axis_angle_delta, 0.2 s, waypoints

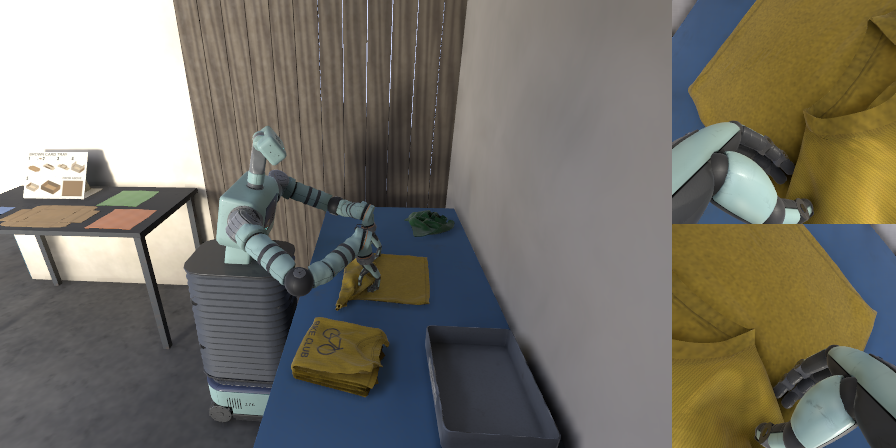R 525 -194 24, -42 4 -91, 90 -10 -42, 26, tips 13 20 104, 18 59 105, 3 59 105. L 531 35 23, -41 5 -91, -90 9 42, 26, tips 13 -20 104, 17 -58 105, 4 -59 105. Base. Camera 550 -1417 848, -10 90 -42, 100 10 -2

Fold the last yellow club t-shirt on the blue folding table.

right position: -1.0 0.1 0.0; gripper: 2.6; thumb: 0.0 -0.1 0.0; index: 0.0 0.1 0.1; middle: 0.0 0.0 0.0
left position: -1.0 0.1 0.0; rotation: -0.24 0.97 -0.04 0.1; gripper: 2.6; thumb: 0.0 0.0 0.0; index: 0.0 0.0 0.0; middle: 0.0 -0.1 0.0
base: 0.0 0.1 0.0
